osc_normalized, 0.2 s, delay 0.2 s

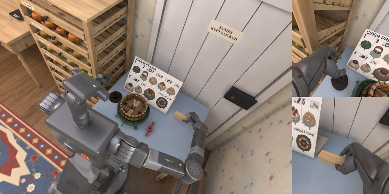R 506 -436 114, 6 44 -90, 100 -7 3, 16, tips 15 25 124, 15 69 125, 7 45 63, -10 41 57, -22 41 52. L 437 164 194, 49 -55 -67, -74 -67 0, 25, tips 15 -19 124, 15 -75 126, 7 -43 74, -10 -40 66, -21 -40 59. Base. Camera -195 -322 1225, 53 17 -83, 47 -87 13

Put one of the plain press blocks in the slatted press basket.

[-0.073, 0.279, 0.146, -0.006, -0.036, -0.001, 0.99, 0.000, 0.000, 0.000, 0.000, 0.000, 0.000, 0.000, 0.000, 0.000, 0.000, 0.000, 0.000, 0.000, 0.000, 0.000, 0.000, 0.000, 0.000, 0.000, 0.000, 0.000, 0.49, 0.000, 0.000, 0.000, 0.000, 0.000, 0.000, 0.000, 0.000, 0.000, 0.000, 0.000, 0.000, 0.000, 0.000, 0.000, 0.000, 0.000, 0.000]
